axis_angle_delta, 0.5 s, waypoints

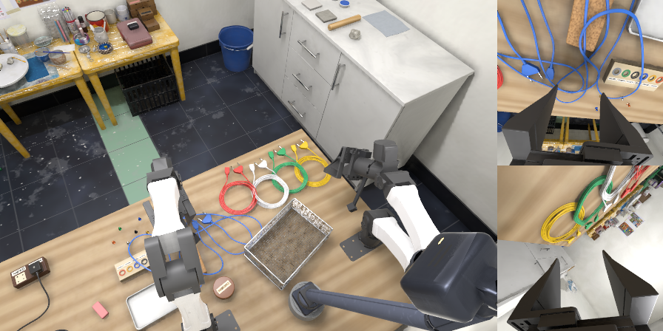R 283 -298 111, 84 14 -52, 16 86 48, 75. L 363 241 82, 13 8 -99, -2 100 8, 75. Camera -99 274 1039, 48 -30 -83, -50 -87 2

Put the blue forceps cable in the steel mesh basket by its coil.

left position: 1.2 -1.1 -1.5; rotation: 0.65 -0.11 -0.75 16.2
